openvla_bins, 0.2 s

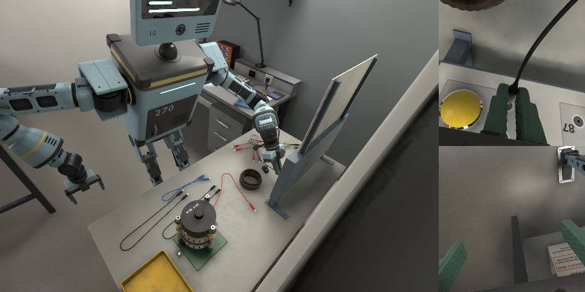R -613 227 947, -8 73 67, 72 -43 55, 110. L 282 121 954, 31 91 27, 72 -41 56, 10. Base. Camera 1563, 9 -75 -66

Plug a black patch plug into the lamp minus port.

128 128 128 128 128 128 255 131 130 125 128 128 128 0 128 128 128
